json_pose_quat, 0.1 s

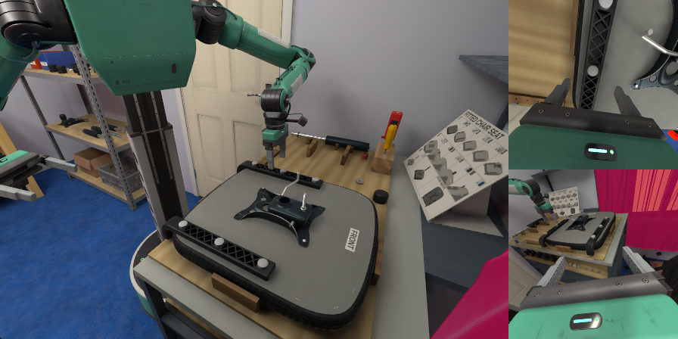R 292 -317 229, 63 73 -26, 76 -65 -1, 110. L 414 295 138, 9 4 -100, 40 -92 0, 86. Base. Camera 947 -195 523, -70 51 -51, 59 80 -1
{"right": {"position": [0.292, -0.317, 0.229], "rotation": [0.256, -0.724, -0.328, -0.550], "gripper": 0.110}, "left": {"position": [0.414, 0.295, 0.138], "rotation": [0.009, -0.978, -0.204, -0.045], "gripper": 0.086}, "base": [0.000, 0.000, 0.000]}

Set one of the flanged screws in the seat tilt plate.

{"right": {"position": [0.292, -0.316, 0.229]}, "left": {"position": [0.368, 0.327, 0.132], "rotation": [0.011, -0.977, -0.204, -0.055]}}
